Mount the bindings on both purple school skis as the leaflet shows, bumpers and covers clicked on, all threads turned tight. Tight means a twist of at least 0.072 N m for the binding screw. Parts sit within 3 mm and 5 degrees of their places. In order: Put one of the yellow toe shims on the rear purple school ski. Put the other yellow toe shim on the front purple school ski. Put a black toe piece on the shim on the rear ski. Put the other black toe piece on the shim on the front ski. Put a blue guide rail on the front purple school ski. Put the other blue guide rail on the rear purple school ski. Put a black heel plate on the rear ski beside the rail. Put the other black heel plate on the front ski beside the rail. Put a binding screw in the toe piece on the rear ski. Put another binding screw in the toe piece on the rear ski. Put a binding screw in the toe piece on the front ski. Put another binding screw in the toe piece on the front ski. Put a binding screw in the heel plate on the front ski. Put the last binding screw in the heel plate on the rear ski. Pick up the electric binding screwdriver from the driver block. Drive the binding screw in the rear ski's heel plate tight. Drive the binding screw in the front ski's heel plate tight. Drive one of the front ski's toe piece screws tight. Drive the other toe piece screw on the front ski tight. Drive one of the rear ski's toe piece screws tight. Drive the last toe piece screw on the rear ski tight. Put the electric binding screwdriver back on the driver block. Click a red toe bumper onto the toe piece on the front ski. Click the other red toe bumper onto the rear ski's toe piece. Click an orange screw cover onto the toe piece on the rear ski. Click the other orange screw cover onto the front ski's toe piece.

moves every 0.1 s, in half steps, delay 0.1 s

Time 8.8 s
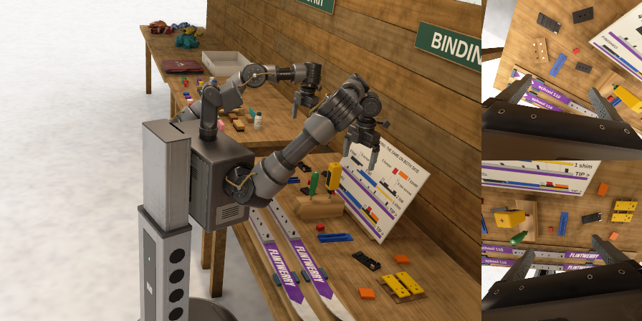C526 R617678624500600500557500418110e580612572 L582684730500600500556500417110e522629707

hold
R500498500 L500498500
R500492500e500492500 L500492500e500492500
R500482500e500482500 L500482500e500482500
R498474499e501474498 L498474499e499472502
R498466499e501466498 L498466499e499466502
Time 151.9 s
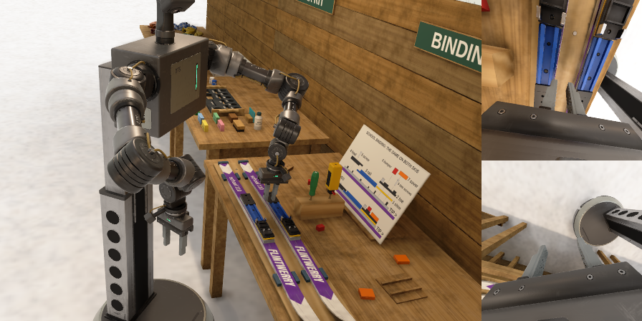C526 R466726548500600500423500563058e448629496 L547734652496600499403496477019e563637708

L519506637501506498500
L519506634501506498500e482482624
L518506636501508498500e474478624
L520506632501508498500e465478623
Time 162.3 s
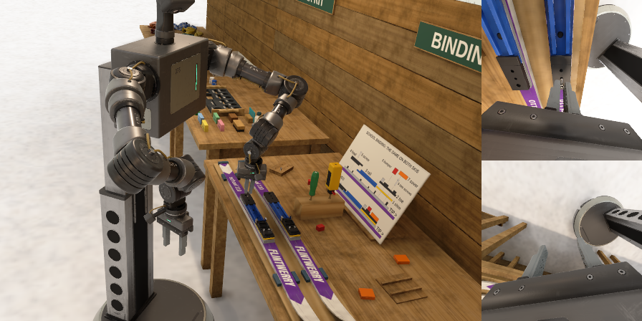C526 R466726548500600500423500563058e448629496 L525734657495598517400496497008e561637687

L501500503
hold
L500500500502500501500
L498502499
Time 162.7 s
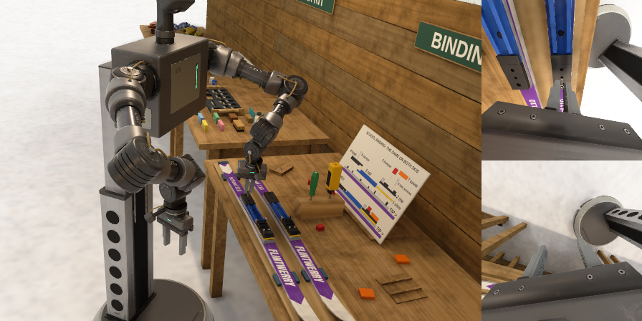C526 R466726548500600500423500563058e448629496 L525734658495598517400496497008e561637687

L500504500
L499508502501500498500
L501512503
L500514500
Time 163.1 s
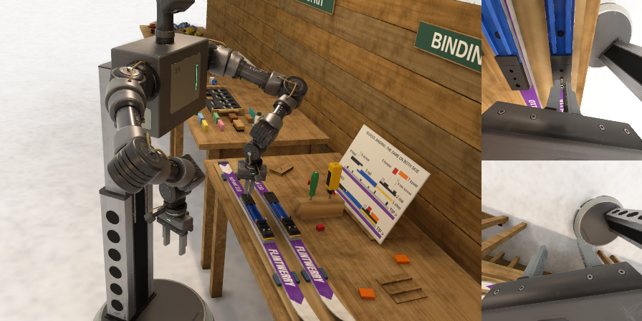C526 R466726548500600500423500563058e448629496 L525735658496598518400496497008e560637687

L500512500
L498512499
L500512500
L500508500
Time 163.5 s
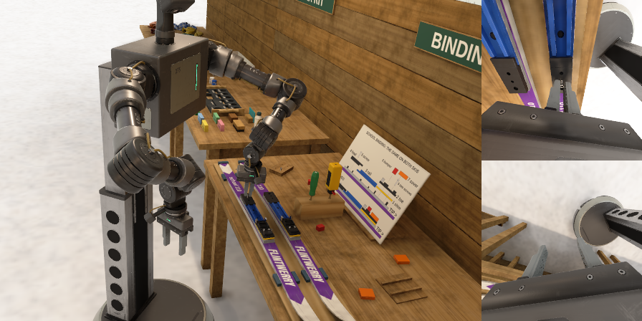C526 R466726548500600500423500563058e448629496 L525738658496598518400496497008e559640686

hold
hold
L500500500500500500508
hold
hold
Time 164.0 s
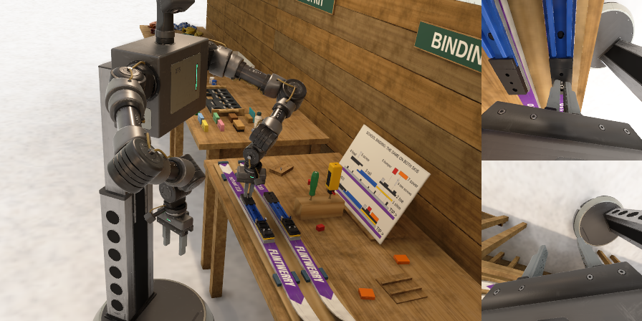C526 R466726548500600500423500563058e448629496 L525739658496598518400496497016e559640686

hold
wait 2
L501488505
L505478515498500499503
L519482539e516476547
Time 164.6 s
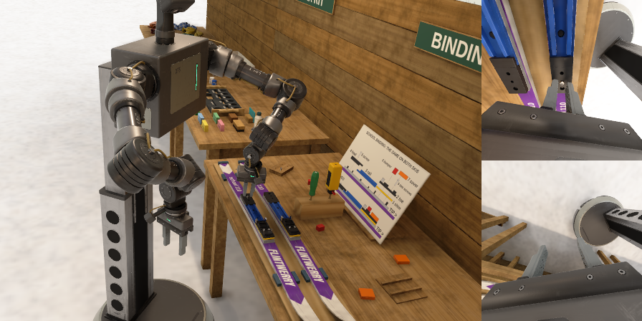C526 R466726548500600500423500563058e448629496 L526737659496598518400496497016e560638688

L532492568497500501500e517478577
L546502599496500500500e517478617
L555506619494500499500
L559508625494500499500
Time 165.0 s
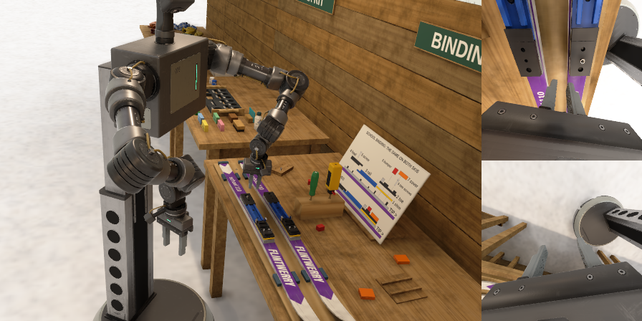C526 R466726548500600500423500563058e448629496 L534736676496599515400497497019e563634709

L558510627494500499500
L557510624492500498500
L558508622490500497500
L560508623490500497500e438482652
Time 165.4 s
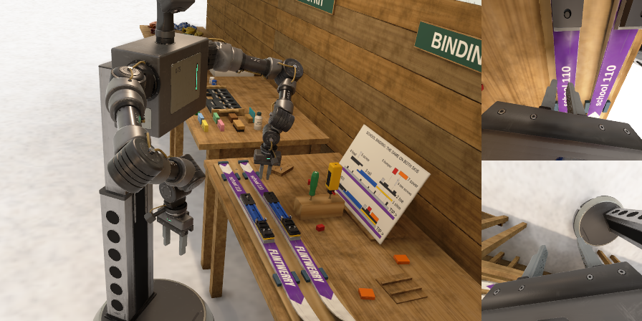C526 R466726548500600500423500563058e448629496 L547738702498599510400498497019e557630742

L559508625491500499500
L559508625491500499500
L560506623490500497500
L555506616493500496500
